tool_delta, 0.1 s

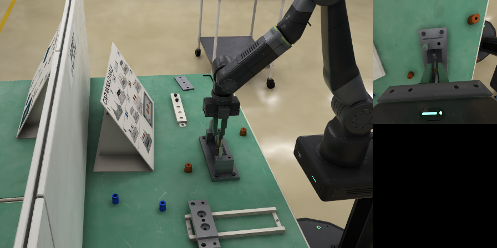R 143 819 1167, 0 100 -1, 99 0 16, 15. Base. Camera 917, 2 56 83, 100 -4 0

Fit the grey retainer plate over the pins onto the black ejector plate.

R521499472500500500500 B500500500
